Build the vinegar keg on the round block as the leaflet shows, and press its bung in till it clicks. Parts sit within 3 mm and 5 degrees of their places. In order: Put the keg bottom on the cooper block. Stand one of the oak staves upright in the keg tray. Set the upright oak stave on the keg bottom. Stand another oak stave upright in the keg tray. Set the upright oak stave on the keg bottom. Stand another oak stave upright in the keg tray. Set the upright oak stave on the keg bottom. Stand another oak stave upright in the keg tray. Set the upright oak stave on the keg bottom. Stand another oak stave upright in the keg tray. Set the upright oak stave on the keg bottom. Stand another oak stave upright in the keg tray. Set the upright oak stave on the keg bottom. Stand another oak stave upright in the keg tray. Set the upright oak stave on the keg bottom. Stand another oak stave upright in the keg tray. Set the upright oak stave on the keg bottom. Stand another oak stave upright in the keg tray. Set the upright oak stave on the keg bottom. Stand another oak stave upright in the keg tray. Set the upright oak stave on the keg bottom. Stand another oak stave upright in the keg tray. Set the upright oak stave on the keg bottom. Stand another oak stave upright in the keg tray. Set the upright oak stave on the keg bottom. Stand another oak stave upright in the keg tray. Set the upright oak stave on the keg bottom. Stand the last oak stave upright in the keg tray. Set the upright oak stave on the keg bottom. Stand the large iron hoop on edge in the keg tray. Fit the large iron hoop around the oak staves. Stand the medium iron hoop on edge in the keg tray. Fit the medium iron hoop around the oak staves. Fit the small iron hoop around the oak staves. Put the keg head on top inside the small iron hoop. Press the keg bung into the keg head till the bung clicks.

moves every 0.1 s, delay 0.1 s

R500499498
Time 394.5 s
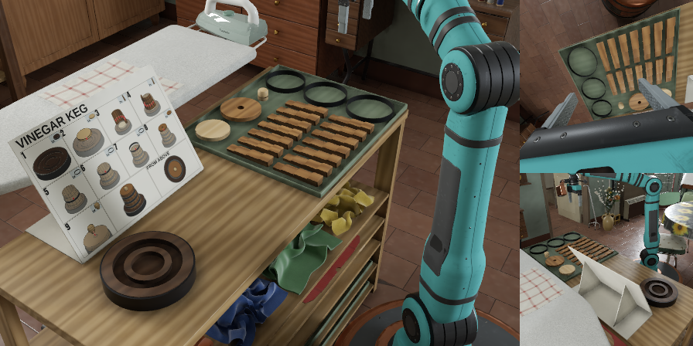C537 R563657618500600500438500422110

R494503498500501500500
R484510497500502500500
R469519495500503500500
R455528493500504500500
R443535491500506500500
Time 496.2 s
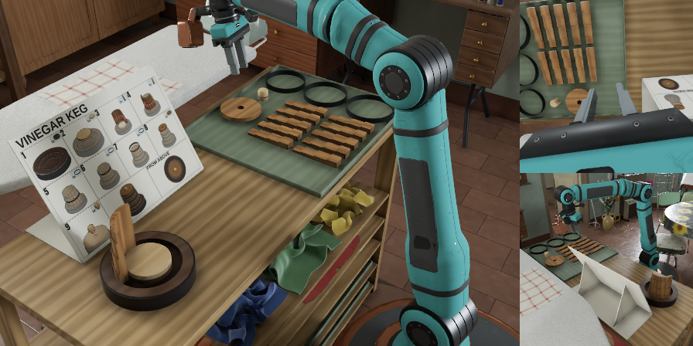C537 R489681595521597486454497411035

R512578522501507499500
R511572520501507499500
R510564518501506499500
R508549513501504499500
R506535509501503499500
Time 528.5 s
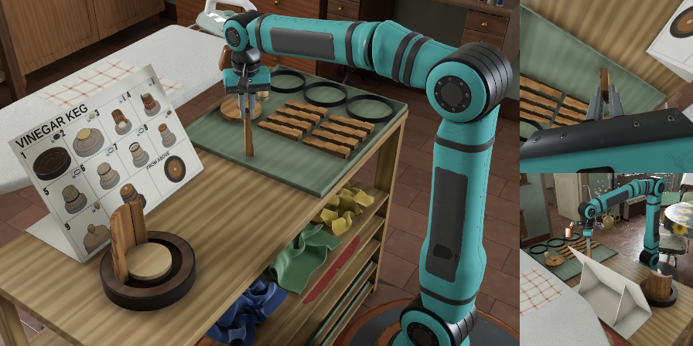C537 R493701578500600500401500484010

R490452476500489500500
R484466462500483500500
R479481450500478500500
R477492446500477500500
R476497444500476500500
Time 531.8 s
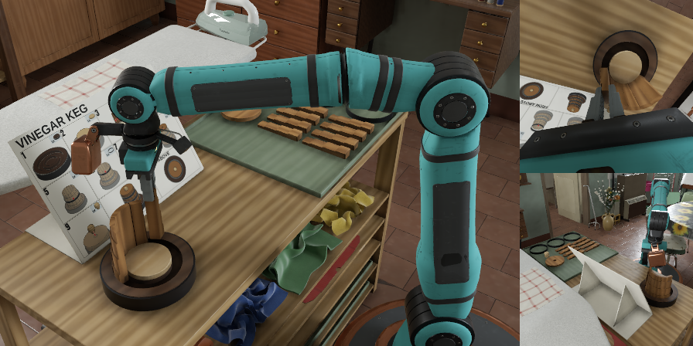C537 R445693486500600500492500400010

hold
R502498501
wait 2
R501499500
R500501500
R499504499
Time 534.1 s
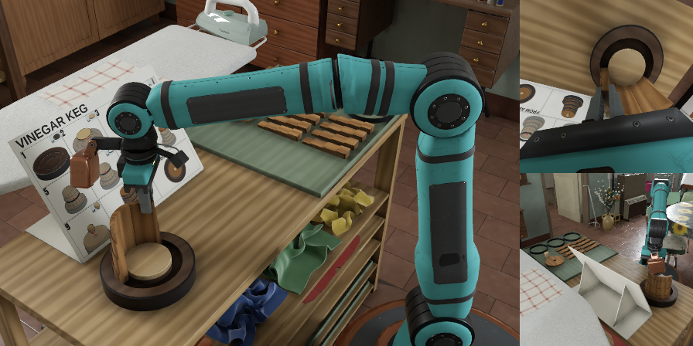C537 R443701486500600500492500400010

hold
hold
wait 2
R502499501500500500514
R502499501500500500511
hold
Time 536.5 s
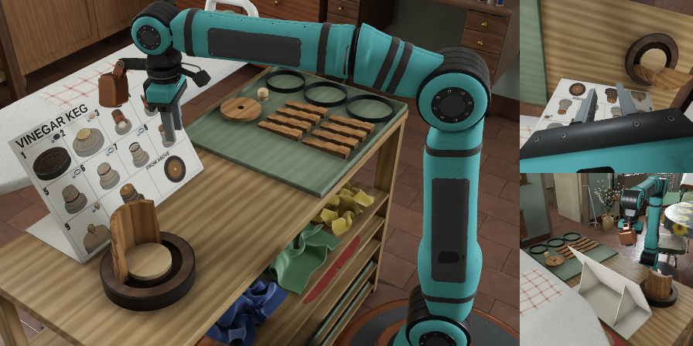C537 R458673518506600497479498402035

R536496579499509495500
R536498579499509495500
R536499579499509495500
R536499579499509495500
R536500579499509495500
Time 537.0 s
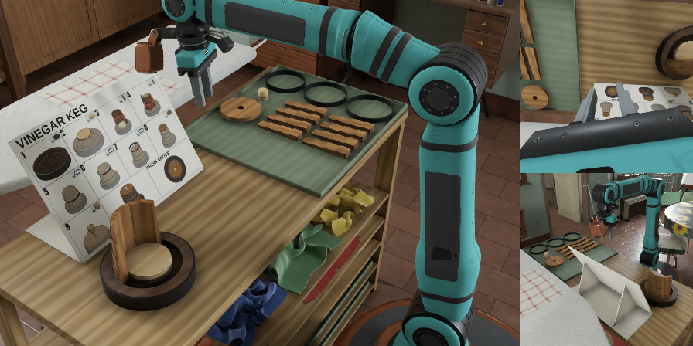C537 R472672549512599493467497406035

R536502579499509495500
R536508577499508495500
R534516576500508495500
R532530571500508495500
R529542565500507495500
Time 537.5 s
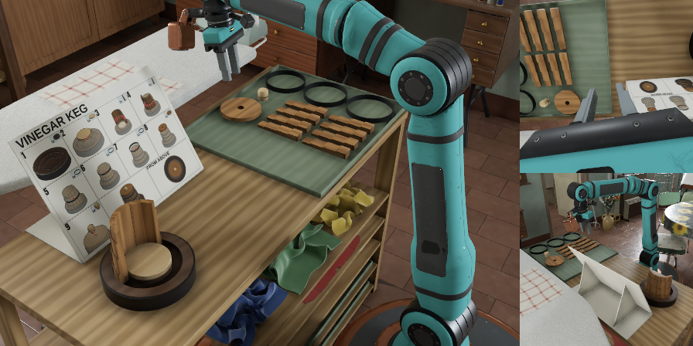C537 R486674580517598489455497411035

R526555556500506496500
R523564549500505497500
R520570543500505497500
R518572540500505497500
R516568536500504498500
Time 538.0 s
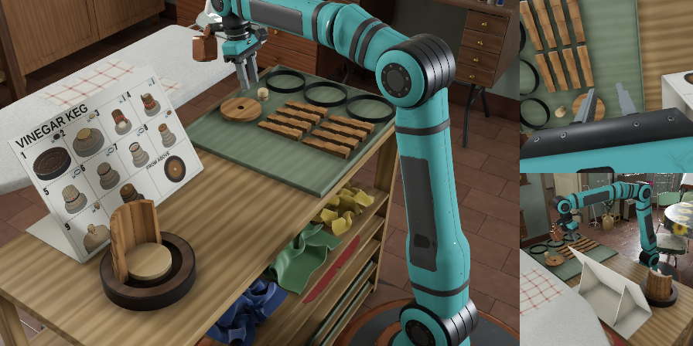C537 R496695603520597486447499415035

R515561532500504498500
R512547524
R509534517500502499500
R505519510
R504510505
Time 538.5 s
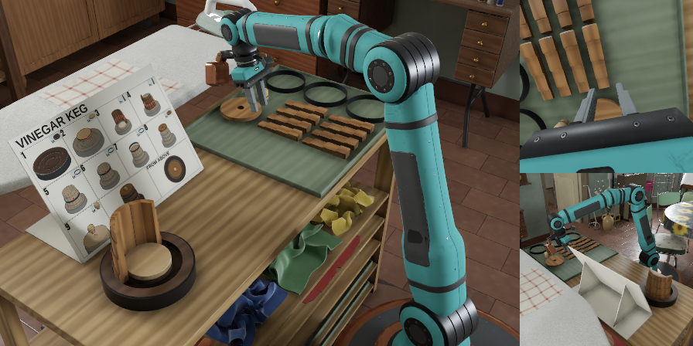C537 R502719616522596484443500418035

R501505502
hold
hold
hold
hold
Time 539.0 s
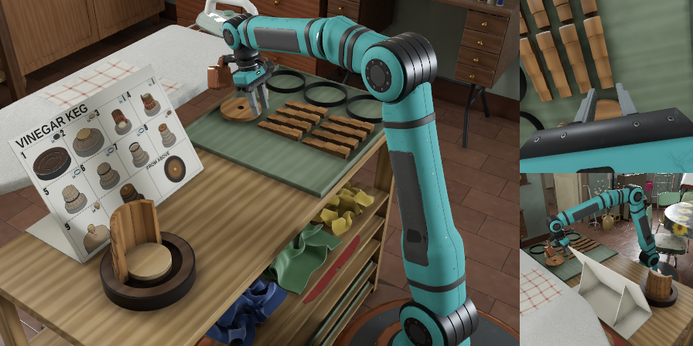C537 R502722618522596484442500418035

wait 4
R500498497
hold
hold
hold
R500499499
hold
hold
R503506497
R506514496
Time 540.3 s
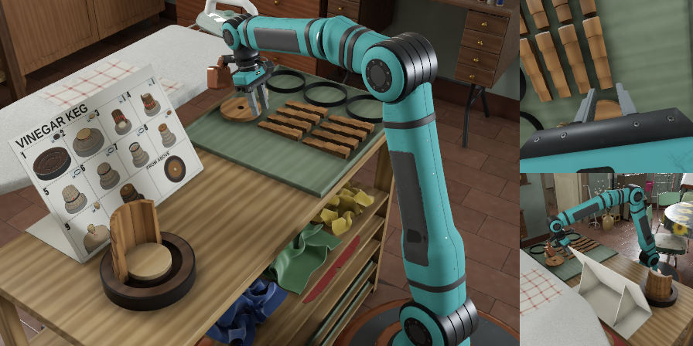C537 R502722617522596484442500418035

R507520495
R506521496
R503520497
R502518498
R501512499
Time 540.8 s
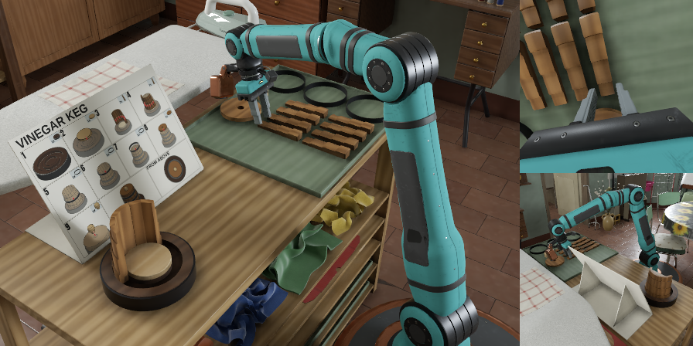C537 R504729616522596484442500418035

hold
hold
R500499499
R500499499500499500479
hold
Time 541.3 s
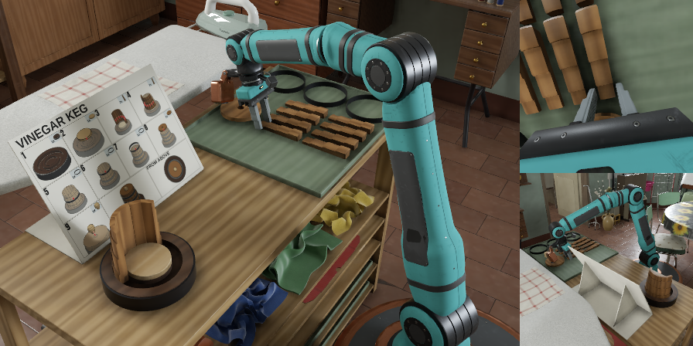C537 R504733616522596484442500418035

hold
hold
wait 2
R500486499
R500472498
R498456495501499503500
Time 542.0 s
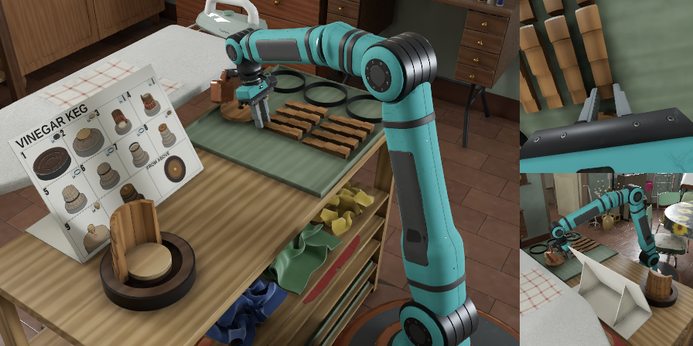C537 R504731616523596484443500418025

R495450492502498507500
R491452487503495512500
R487458482504493517500
R486467478505492521500
R486473476505492523500
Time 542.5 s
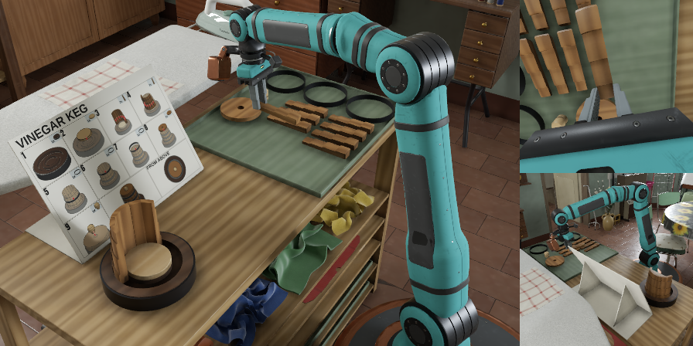C537 R501714612510599488448495415025

R488476476505492523500
R489478476505491523500
R491479476505491523500
R493479476505491524500
R495480476505491524500
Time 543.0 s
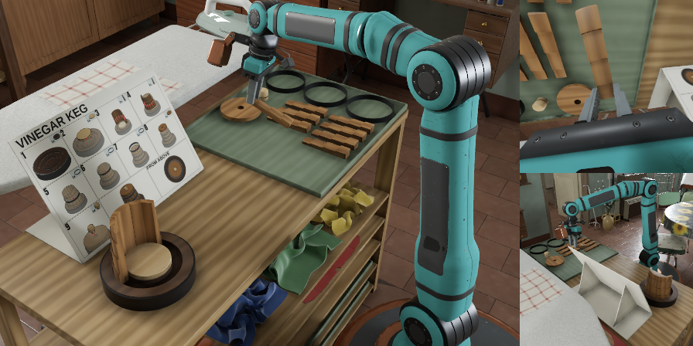C537 R496705603479598495462487408025

R497480476505492524500
R498481476504492523500
R499482476504491523500
R501484476505491523500
R503485476505491523500
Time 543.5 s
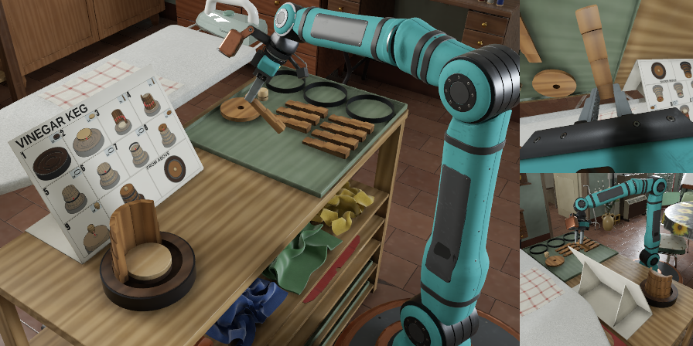C537 R495697593449586497479484404025

R504486476505491523500
R505487476505491523500
R506488476505491523500
R507489477505492523500
R508491477505492523500
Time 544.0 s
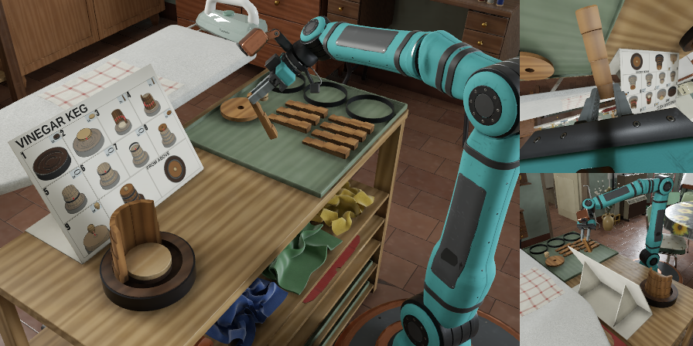C537 R496692584425566495496488401025

R508493478504491523500
R509496478505491523500
R510501479505491522500
R510511481504492520500
R508521484503493517500
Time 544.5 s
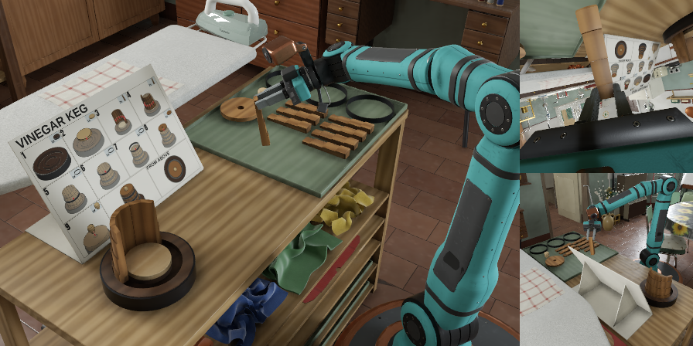C537 R500691575409539488511496401025

R505529490502495512500
R503529494
R502521497
R501511498
hold
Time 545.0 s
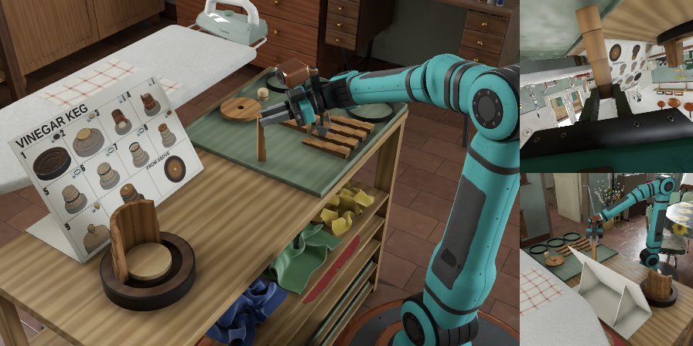C537 R501701572405527484517500401025

hold
hold
R501502500
R501505500
R501505500
R500503499500500500523
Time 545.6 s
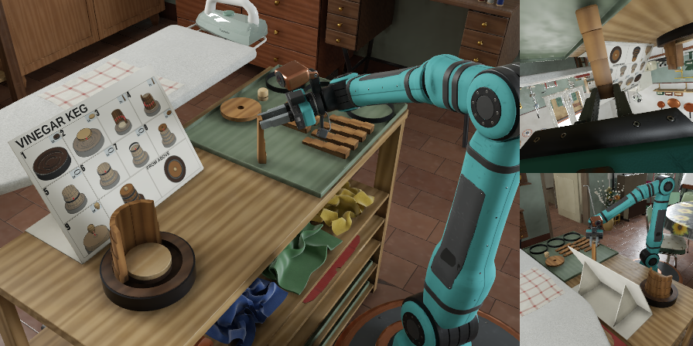C537 R501703572405527484517500401025

hold
R500500499
hold
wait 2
R501499499497506495500
R500500499492513489500
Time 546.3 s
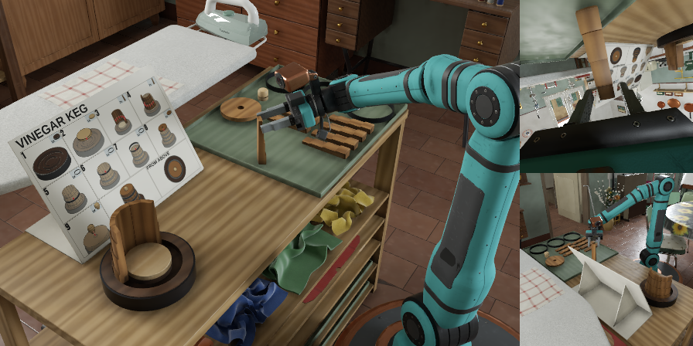C537 R501704572405527484517500401048

R500500499487521481500
R500501499484527476500
R501500500483529474500
R501500501484529475500
R502499501485528476500
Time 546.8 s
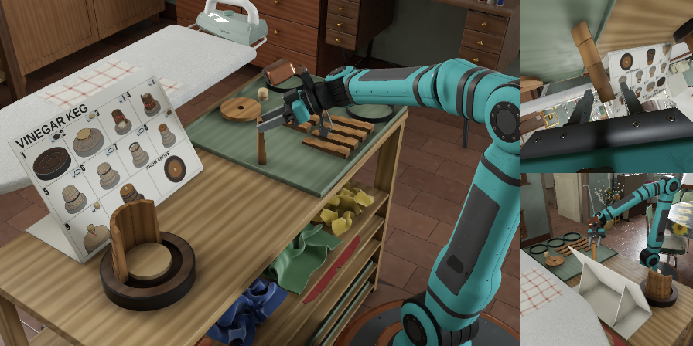C537 R501705572413549501488482402048

R501499501485528477500
R501498501486527478500
R501499500486527478500
R501499500485527477500
R501499500484528476500
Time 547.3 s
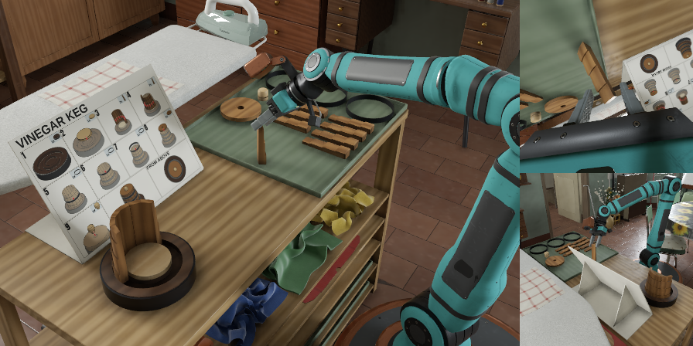C537 R501705572437576516446472420048

R502500500483530474500
R502500500481533472500
R502500500481533471500
R501500499482531473500
R501499499485525477500
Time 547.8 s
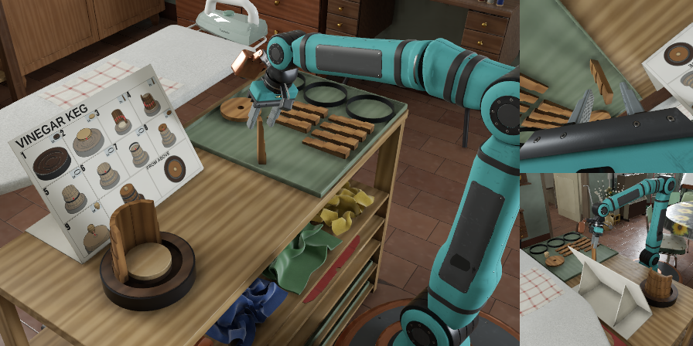C537 R501705572475596512411483457048

R501499498489519483500
R501499498493512489500
R501499498496506494460
R501499499498502498460
R501499499499500500460
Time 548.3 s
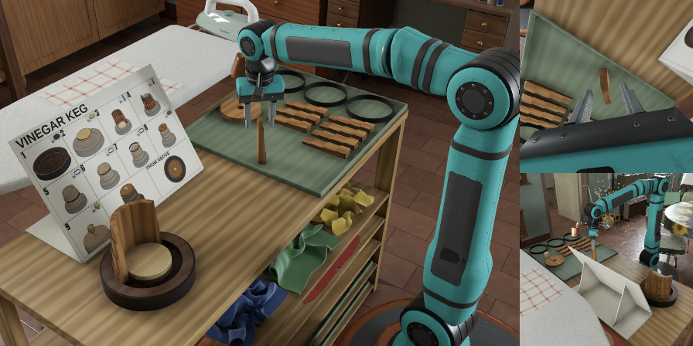C537 R501705572500600501401500483048

R501499500500500500473
R501499499
hold
hold
hold
hold
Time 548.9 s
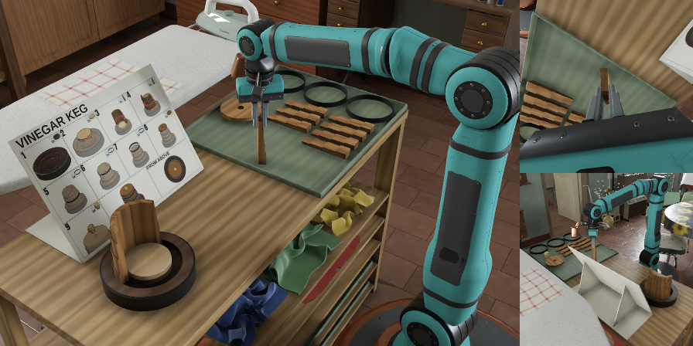C537 R501705572500600500401500484010

hold
R501499500
R501500500
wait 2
R501487499
R500474499
R499456496500499500500
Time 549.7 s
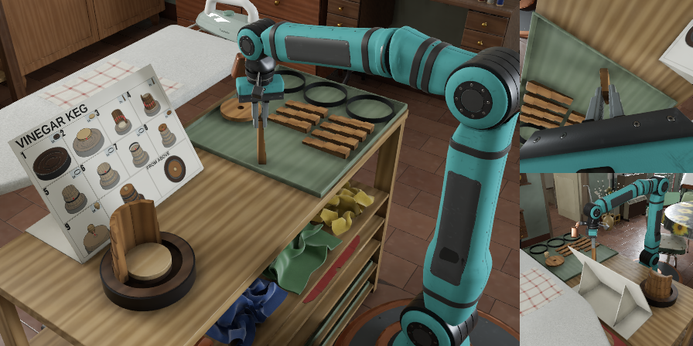C537 R502705572500600500401500484010

R497447490500497500500
R490452475500493500500
R483465458500488500500
R476481445500484500500
R474491438500482500500
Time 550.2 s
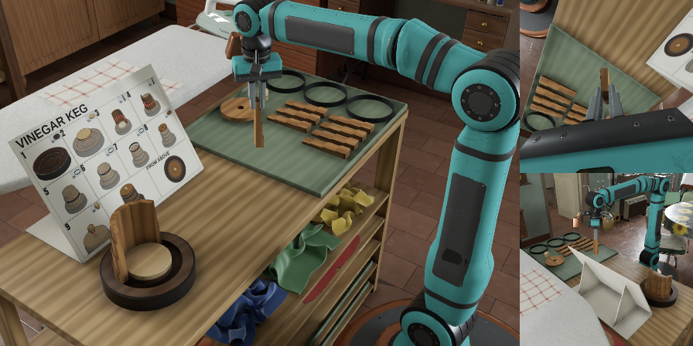C537 R499688566500600501403500477010

R472497436499482500500
R472500435499481500500
R472500435499481501500
R472500435499481501500
R473500434499481501500
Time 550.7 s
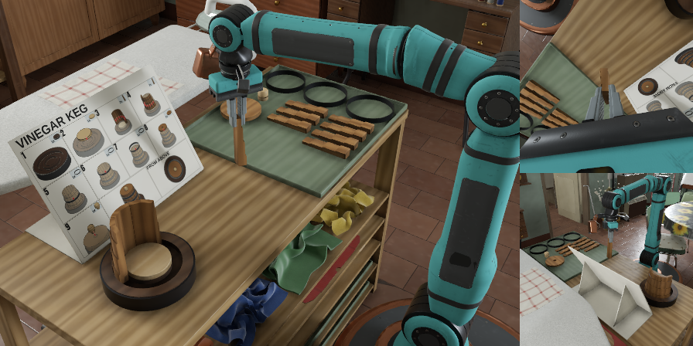C537 R487686541501600501412501453010

R472500434499481500500
R472500435499481500500
R472500435499481500500
R472501435499482501500
R473500435499482501500
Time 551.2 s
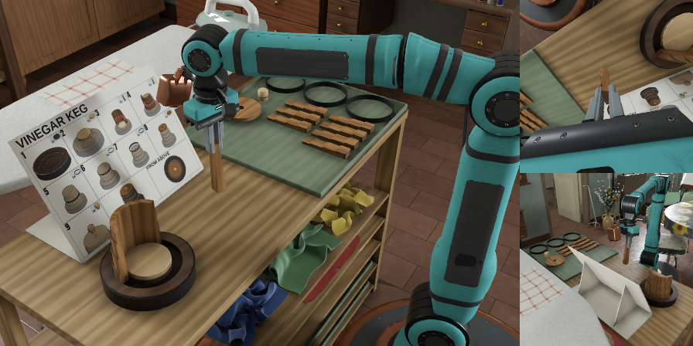C537 R475686515501600501427501431010

R473501437499482501500
R473501442499483500500
R474504453499487500500
R475507465499491500500
R475510477
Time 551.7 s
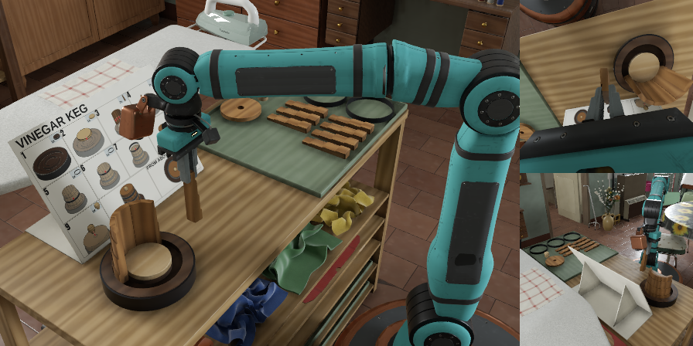C537 R464687491501600501446501416010

R475512485
R476513490500499501500
R479512492
R486507495
R493503498
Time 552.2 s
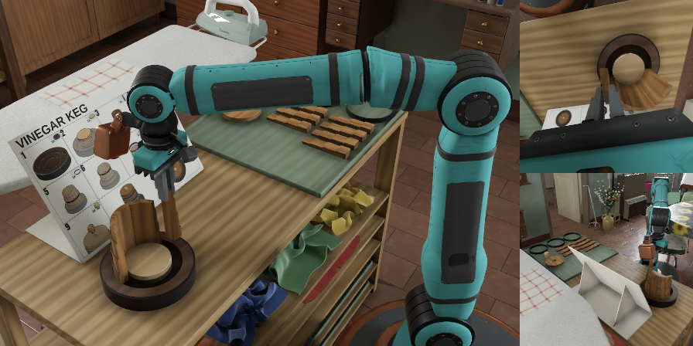C537 R453692484500600500449500414010

hold
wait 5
R502498501
hold
hold
hold
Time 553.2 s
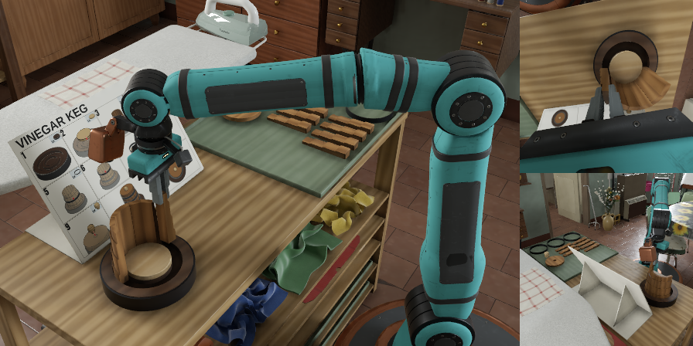C537 R451693484500600500449500414010

hold
R501500500
R500502500
R499504500
R498505501
R498505501
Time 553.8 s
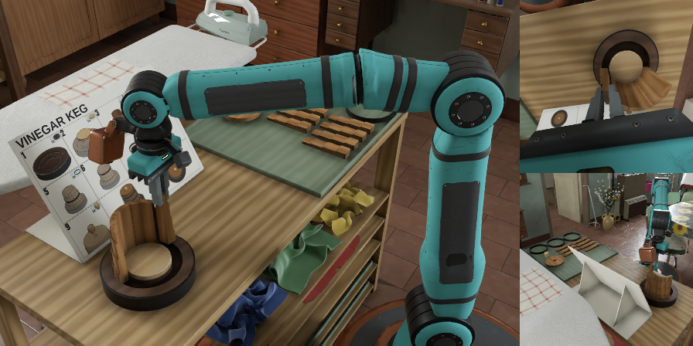C537 R451694484500600500449500414010

R498505501
R498505500
R499505500
R499506500
R500506500
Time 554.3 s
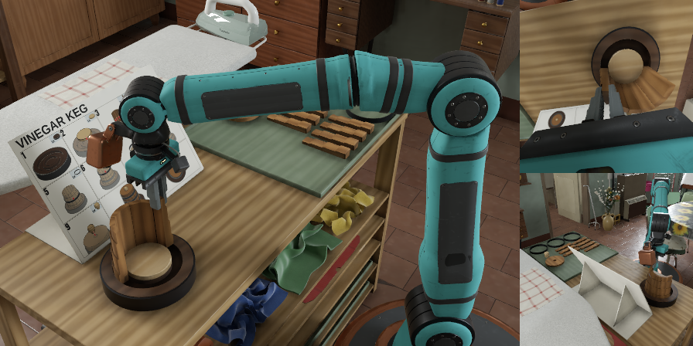C537 R450697484500600500449500414010

R501506500
R501506500
R501506501
R501506501
R501506501
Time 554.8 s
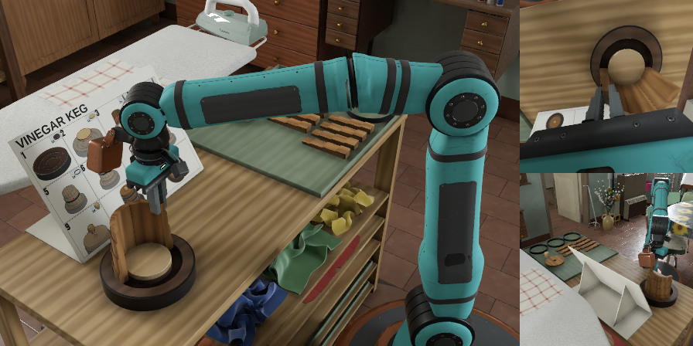C537 R449700484500600500449500414010

R502503500500500500500
hold
R501498500
hold
hold
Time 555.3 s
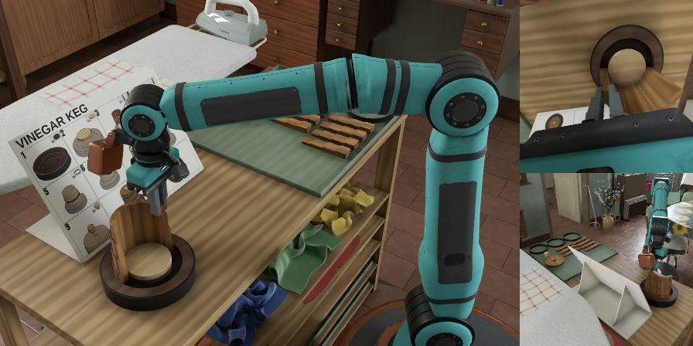C537 R449701484500600500449500414010

hold
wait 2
R502499500500500500514
R502499500500500500511
hold
hold
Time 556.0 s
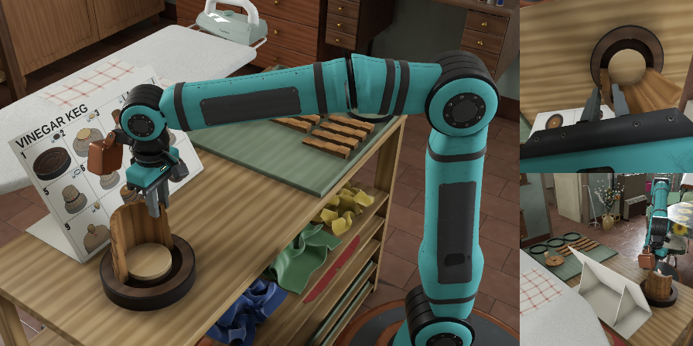C537 R449701484500600500449500414021

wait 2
R501486500
R502473502
R507463509499500500500
R516465519499500499500
R527480536498501498500
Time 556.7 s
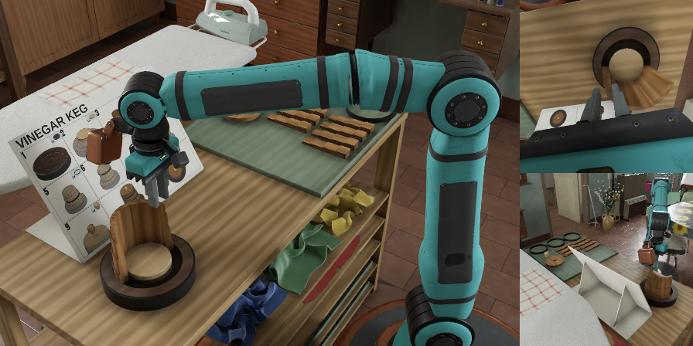C537 R450693485500600500450500414021

R538498550498501497514
R545511560498501496500
R549518564498501496500
R550519565498502496500
R550519566498502496500
